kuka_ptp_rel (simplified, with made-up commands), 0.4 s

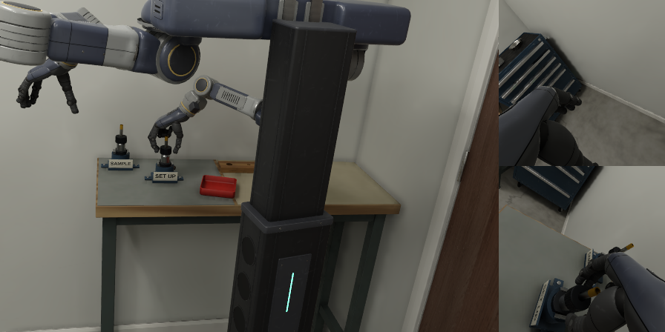R joints 0 41 -34 61 43 -66 -38, 558 36 105, 0 -1 -100, 44 90 -1, 42, tips 15 18 124, 24 75 125, 6 75 125, -10 40 66, -22 39 60. L joints 103 99 -89 130 61 -71 87, 360 400 314, 11 -9 -99, -65 -76 0, 96, tips 15 12 123, 21 -106 124, 4 -106 125, -13 -107 122, -28 -104 102. Torso joints 698. Base. Camera -956 568 704, 81 -45 -37, -44 -89 11

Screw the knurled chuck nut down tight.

R: PTP_REL {A1 -6.41, A2 15.35, A3 0.95, A4 -28.03, A5 18.56, A6 -13.16, A7 -43.70}
R: GRIP(30.4)
R: SET_thumb({thumb_x 0.1, thumb_y 4.1, thumb_z 0.0})
R: SET_index({index_x 0.1, index_y -3.0, index_z 0.2})
R: SET_middle({middle_x 0.0, middle_y -6.6, middle_z 0.2})
L: PTP_REL {A1 0.19, A2 0.02, A3 0.09, A4 0.13, A5 0.05, A6 0.03, A7 -0.04}
